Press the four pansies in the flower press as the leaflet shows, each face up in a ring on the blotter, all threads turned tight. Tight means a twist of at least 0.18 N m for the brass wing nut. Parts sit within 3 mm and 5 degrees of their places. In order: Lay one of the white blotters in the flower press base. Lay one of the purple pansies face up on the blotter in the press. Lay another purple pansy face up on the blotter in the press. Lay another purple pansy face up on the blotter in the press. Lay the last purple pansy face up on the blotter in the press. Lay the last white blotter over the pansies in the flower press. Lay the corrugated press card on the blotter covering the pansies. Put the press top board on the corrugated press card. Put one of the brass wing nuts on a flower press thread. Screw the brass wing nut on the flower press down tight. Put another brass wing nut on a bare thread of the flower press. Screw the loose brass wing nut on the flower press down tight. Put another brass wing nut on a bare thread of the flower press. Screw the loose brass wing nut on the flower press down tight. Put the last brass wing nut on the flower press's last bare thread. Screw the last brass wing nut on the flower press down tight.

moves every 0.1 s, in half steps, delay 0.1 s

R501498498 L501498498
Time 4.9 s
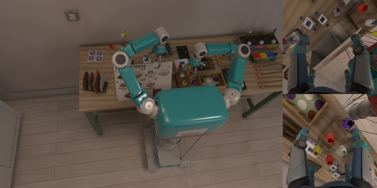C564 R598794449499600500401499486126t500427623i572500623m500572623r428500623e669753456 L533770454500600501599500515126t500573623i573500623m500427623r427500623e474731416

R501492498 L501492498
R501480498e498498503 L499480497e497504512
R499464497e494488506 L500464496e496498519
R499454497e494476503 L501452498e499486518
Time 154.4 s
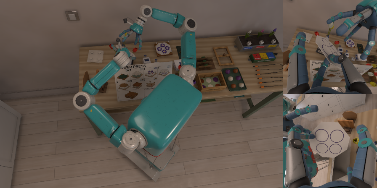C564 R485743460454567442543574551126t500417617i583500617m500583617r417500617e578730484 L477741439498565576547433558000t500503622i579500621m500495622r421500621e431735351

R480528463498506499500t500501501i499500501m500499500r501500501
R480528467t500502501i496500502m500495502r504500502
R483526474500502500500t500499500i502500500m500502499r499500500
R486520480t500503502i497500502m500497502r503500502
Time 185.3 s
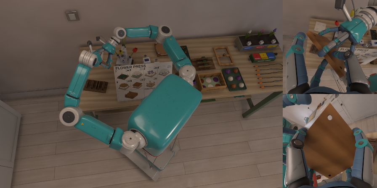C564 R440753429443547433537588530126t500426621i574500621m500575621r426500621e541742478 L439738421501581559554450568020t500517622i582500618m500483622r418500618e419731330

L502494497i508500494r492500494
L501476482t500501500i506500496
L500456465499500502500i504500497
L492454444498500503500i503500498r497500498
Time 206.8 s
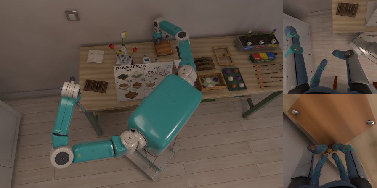C564 R540834547500600500400500491020t500483623i518500623m500517623r484500623e578762487 L411746357474594521563500578024t500519623i594500610m500482623r404500608e417728282

R501498498501616498500i499500500
R501496498500616500500e499494502
R500496500500614500500
R500498500501616498500
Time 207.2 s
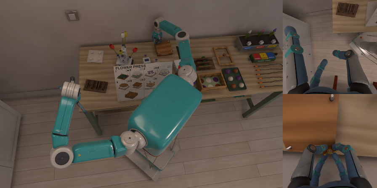C564 R540834546500600500422500562020t500483623i517500624m500517623r483500623e578762487 L411746357474594521563500577024t500519623i594500610m500482623r404500608e417728282

R501498498501616498500i499500499
R500498500501614498500i499500499
R500498500501616498500e496492500
R501496498501616498500
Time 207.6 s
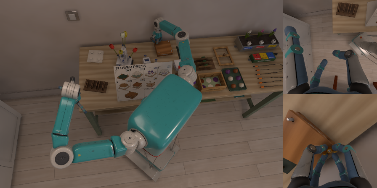C564 R540834546500600500497500600020t500483623i516500623m500517623r483500623e578762487 L412746357474594521563500577024t500519623i594500610m500482623r404500608e417728282

R503496499501616498500
R501498498501608498500
R501498498501566498500
R501496498500524500500
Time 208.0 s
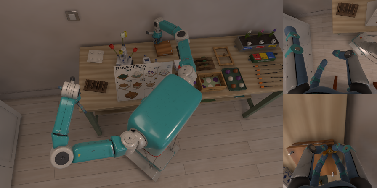C564 R540834547500600500570500572020t500483623i517500623m500517623r483500623e577761487 L411746357474594521563500577024t500519623i594500610m500482623r404500608e417728281

hold
hold
R501478498502488501500
R501464498502472501500
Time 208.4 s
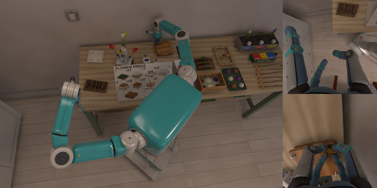C564 R540833546500600500572500569020t500483623i517500623m500517623r483500623e577761487 L411746357474594521563500577024t500519623i594500610m500482623r404500608e417728281

R501470498500438500500
R501488498500406500500
R503498499499392502500e503498499
R503498499499388502500
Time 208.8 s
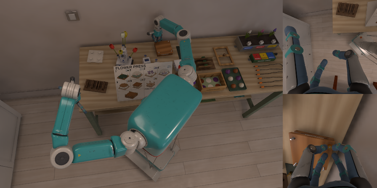C564 R540829546500600500516500599020t500483623i516500623m500517623r483500623e580758487 L411746357474594521563500578024t500519623i594500610m500482623r404500608e417728281

R502496501499388502500
R503498499500388500500
R501498498500388500500
R501498498499388502500e496500502
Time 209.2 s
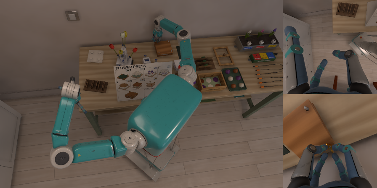C564 R540829546500600500445499584020t500483623i516500623m500517623r483500623e580759487 L411746357474594521563500577024t500519623i594500610m500482623r404500608e417728282

R500498500499388502500
R500496500499388502500
R501498498499388502500
R501498498500388500500
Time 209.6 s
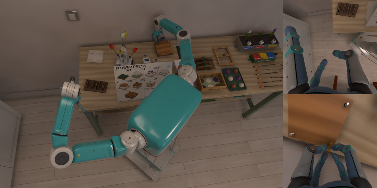C564 R540829546499600500401500515020t500483623i516500623m500517623r483500623e579759487 L411746357474594521563500577024t500519623i594500610m500482623r404500608e417728281

R501498498500388500500
R501498498499388502500e497498501
R501506498499388502500
R502512501499404502500
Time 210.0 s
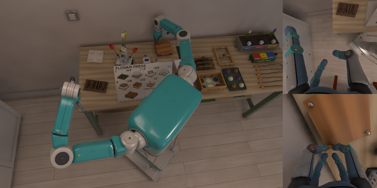C564 R540830546500600500430500428020t500483623i516500623m500517623r483500623e579760487 L411746357474594521563500578024t500519623i594500610m500482623r404500608e417728282

R501518498500484500500
R503520499501568498500
R501512498501606498500
R501502498503614499500e502496501
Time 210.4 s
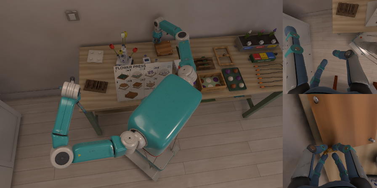C564 R540834546500600499419500441020t500483623i517500623m500517623r483500623e578762487 L411746357474594521563500577024t500519623i594500610m500482623r404500608e417728282

R501498498503616499500
R500496500500616500500
R500498500500616500500i500500501
R501498498501616498500
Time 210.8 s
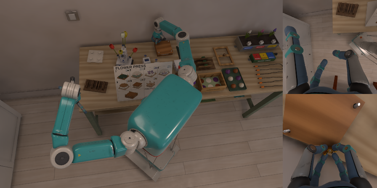C564 R540834546500600500403500524020t500483623i517500623m500517623r483500623e578762487 L411746357474594521563500577024t500519623i594500610m500482623r404500608e417728282

R501496498501614498500e500492500
R500498500501616498500
R500498500501616498500
R501498498500616500500
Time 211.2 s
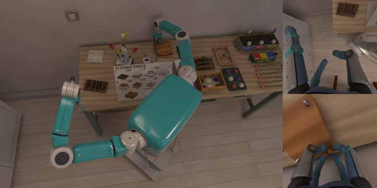C564 R540834546500600500465500594020t500483623i517500624m500517623r483500623e578761487 L411746357474594521563500577024t500519623i594500610m500482623r404500608e417728281

R501498498500616500500i500500499e496494502
R501498498501614498500
R501496498501614498500
R501494498501606498500
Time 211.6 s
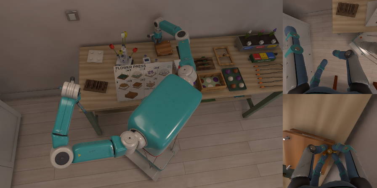C564 R540834546500600500539500592020t500483623i517500623m500517623r483500623e578760487 L411746357474594521563500578024t500519623i594500610m500482623r404500608e417728281

R501478498
R500464500500498500500
R500470500501442503500r501500500
R503488499499406502500
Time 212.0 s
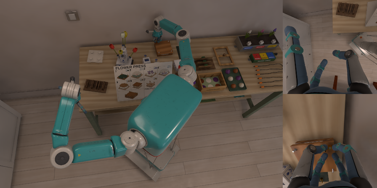C564 R540829546500600500561500579020t500483623i517500623m500517623r483500623e578759487 L411746357474594521563500578024t500519623i594500610m500482623r404500608e417728282

R503498499500392500500e500496500
R501500498499390502500
R501496498499388502500
R503496499499388502500
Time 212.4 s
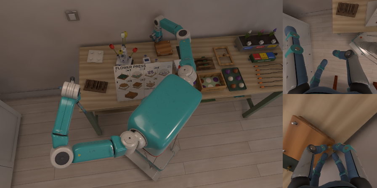C564 R540829546500600500485500599020t500483623i517500623m500517623r484500623e579758487 L411746357474594521563500578024t500519623i594500610m500482623r404500608e417728282

R503498499499388502500
R501498498499388502500
R500498500500388500500e496498500
R500498500500388500500
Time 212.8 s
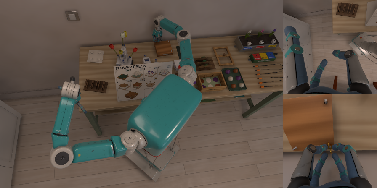C564 R540829546500600500411500545020t500483623i517500623m500517623r484500623e579759487 L411746357474594521563500577024t500519623i594500610m500482623r404500608e417728282

R500496500499388502500
R501498498499388502500
R503498499499388502500
R501498498499388502500
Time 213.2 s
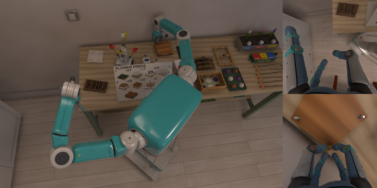C564 R540829546500600500404500473020t500483623i517500623m500517623r484500623e579760487 L411746357474594521563500577024t500519623i594500610m500482623r404500608e417728282

R501506498499388502500e499504497
R501512498499396502500
R503508499499434502500
hold
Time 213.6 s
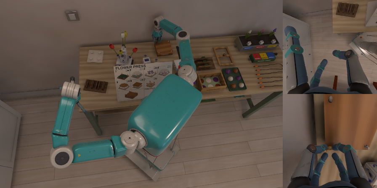C564 R540831546500600499453499412020t500483623i517500623m500517623r484500623e578761487 L411746357474594521563500577024t500519623i594500610m500482623r404500608e417728281

hold
hold
R500508500503548499500
R502516501501596498500
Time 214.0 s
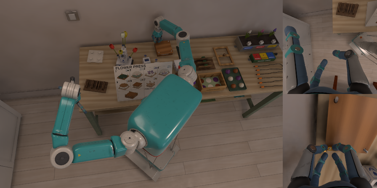C564 R540831546500600499450499414020t500483623i517500623m500517623r484500623e579762487 L411746357474594521563500578024t500519623i594500610m500482623r404500608e417728281

R503512499501614498500e497502498
R503502499501616498500e501496498
R503496499501616498500
R501498498500614500500
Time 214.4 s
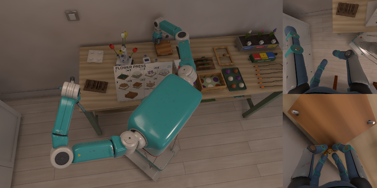C564 R540834547500600500400500491020t500483623i517500623m500517623r483500623e578762487 L411746357474594521563500578024t500519623i594500610m500482623r404500608e417728281

R501498498501614498500e501494498
R501498498501616498500
R500496500501616498500
R500498500501616498500i499500501
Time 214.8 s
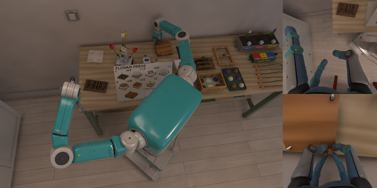C564 R540834546500600500429500570020t500483623i517500623m500517623r483500623e578762487 L411746357474594521563500577024t500519623i594500610m500482623r404500608e417728281

R500498500501616498500e499494497
R501498498503614499500r500500499
R501496498503614499500i499500500
R503496499500616500500
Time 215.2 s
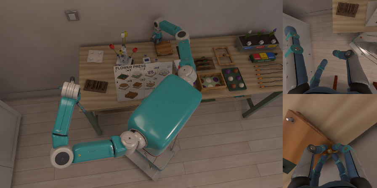C564 R540834546500600501507499600020t500483623i517500624m500517623r483500623e578761487 L411746357474594521563500578024t500519623i594500610m500482623r404500608e417728282

R503498499500616500500i499500499
R502494501501606498500e493492500
R500478500
R501464498500498500500
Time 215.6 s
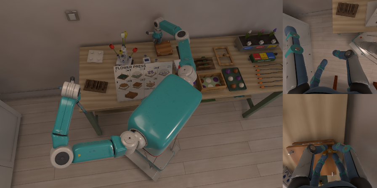C564 R540833547500600500568500573020t500483623i517500624m500517623r483500623e578760487 L411745357474594521563500577024t500519623i594500610m500482623r404500608e417728282

R502474497499444502500i499500499r501500500
R503488499499406502500
R500498500499390502500i501500500
R500498500499388502500
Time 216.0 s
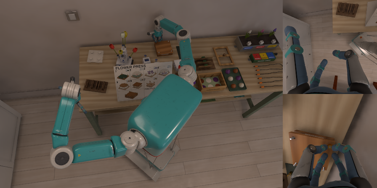C564 R540829547500600500516500599020t500483623i516500623m500517623r483500623e579758487 L411746357474594521563500577024t500519623i594500610m500482623r404500608e417728281

R501498498499388502500
R501498498499388502500e498498499
R501498498500388500500
R500496500501388503500
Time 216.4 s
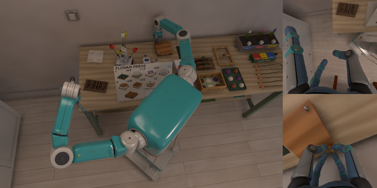C564 R540829547500600500445500584020t500483623i517500623m500517623r483500623e579759487 L412746357474594521563500578024t500519623i594500610m500482623r404500608e417728281

R503498499499388502500
R503496499499388502500
R501496498499388502500
R501498498500388500500e497496501
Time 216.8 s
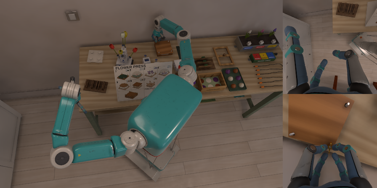C564 R540829547499600500401499515020t500483623i517500623m500517623r483500623e579760487 L411746357474594521563500578024t500519623i594500610m500482623r404500608e417728281

R500498500500388500500
R500498500499388502500
R501506498499388502500
R503514499499404502500
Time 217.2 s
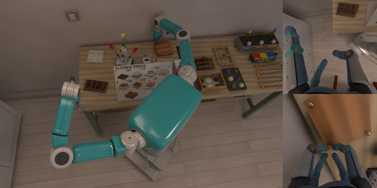C564 R540830547500600500423500436020t500483623i517500623m500517623r483500623e579760487 L411746357474594521563500577024t500519623i594500610m500482623r404500608e417728281

R503518499500484500500
R501518498501568498500
R501512498501608498500e497500498
R501504498503614499500
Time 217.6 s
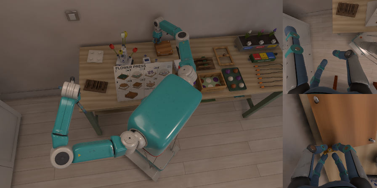C564 R540834546500600499419500441020t500483623i517500623m500517623r483500623e578763487 L411746357474594521563500577024t500519623i594500610m500482623r404500608e417728281

R500496500503614499500
R503496499500616500500
R501498498500616500500r500500501
R501498498501616498500i499500500
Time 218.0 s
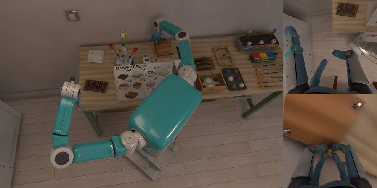C564 R540834546500600500403500523020t500483623i517500623m500517623r483500623e578762487 L411746357474594521563500577024t500519623i594500610m500482623r404500608e417728282

R501496498501616498500e496494502
R500498500501616498500
R500498500501614498500i499500500
R501498498500614500500r501500499
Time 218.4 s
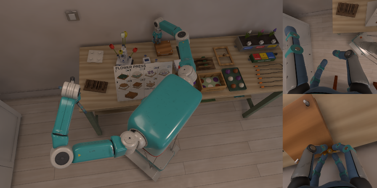C564 R540834546500600500455500589020t500483623i517500623m500517623r483500624e578761487 L411746357474594521563500577024t500519623i594500610m500482623r404500608e417728282

R503498499500616500500i499500500e501492498
R503498499501616498500
R501496498501616498500
R501496498501608498500
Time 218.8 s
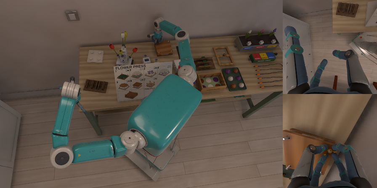C564 R540834546500600500539500592020t500483623i517500623m500517623r483500623e578761487 L411746357474594521563500578024t500519623i594500610m500482623r404500608e417728282

R502498501501568498500
R500498500
R501496498
hold
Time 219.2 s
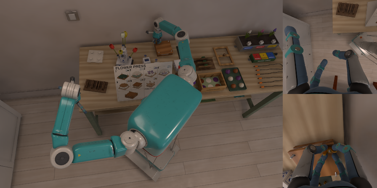C564 R540834547501600500572499569020t500483623i517500623m500517623r483500623e577761487 L411746357474594521563500578024t500519623i594500610m500482623r404500608e417728282

hold
R501478498500490500500i499500499
R501464498500472500500
R501472498499438502500
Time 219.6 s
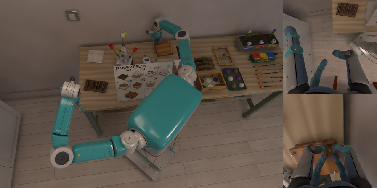C564 R540830546501600500565499576020t500483623i516500623m500517623r483500623e579759487 L411746357474594521563500577024t500519623i594500610m500482623r404500608e417728282

R503488499499406502500i501500500e502494501
R503498499499392502500e500496500
R500498500499388502500
R501496498499388502500
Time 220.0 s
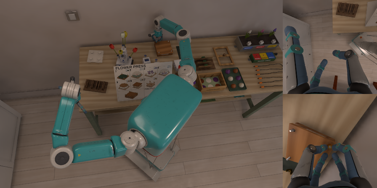C564 R540829546500600500505500600020t500483623i516500623m500517623r483500623e579758487 L411746357474594521563500577024t500519623i594500610m500482623r404500608e417728282

R501496498499388502500
R503498499499388502500
R501500498499388502500
R500498500499388502500e499498497
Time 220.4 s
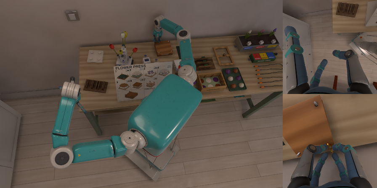C564 R540829546500600500429500570020t500483623i517500623m500517623r483500623e579759487 L411746357474594521563500577024t500519623i594500610m500482623r404500608e417728281

R501496498499388502500
R500494500501388503500
R501498498499388502500
R503498499500388500500
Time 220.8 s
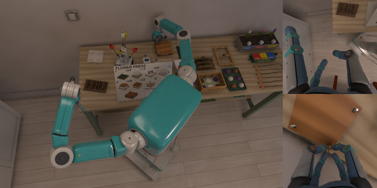C564 R540829546500600499401499483020t500483623i517500623m500517623r483500623e579760487 L411746357474594521563500578024t500519623i594500610m500482623r404500608e417728282

R501498498500388500500
R501506498499390502500e496502500
R501516498499404502500
R502518501500482500500
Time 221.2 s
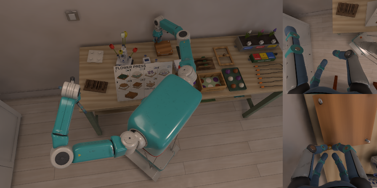C564 R540830546500600499437500422020t500483623i517500623m500517623r483500623e579760487 L411746357474594521563500577024t500519623i594500610m500482623r404500608e417728282

R503520499500568500500
R501510498503608499500
R501502498501616498500
R501498498501616498500e497494501
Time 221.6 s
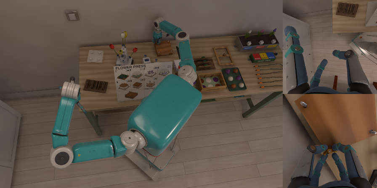C564 R540834546500600500408500460020t500483623i517500623m500517623r483500623e578763487 L411746357474594521563500577024t500519623i594500610m500482623r404500608e417728282

R501498498501614498500
R502496501501614498500
R503498499501616498500
R501498498501616498500
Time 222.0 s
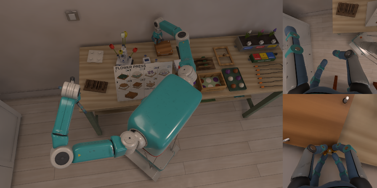C564 R540834546500600500410500544020t500483623i517500623m500517623r483500623e578762487 L411746357474594521563500577024t500519623i594500610m500482623r404500608e417728282

R501498498500616500500i499500500e501494498
R501498498500616500500
R501496498501616498500i499500501
R501498498501616498500
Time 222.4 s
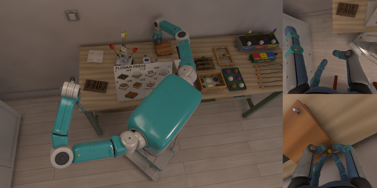C564 R540834546500600500486500599020t500483623i517500623m500517623r483500623e578761487 L411746357474594521563500577024t500519623i594500610m500482623r404500608e417728281

R503498499501614498500
R501496498501614498500e497492501
R501494498501606498500i498500499
R501478498
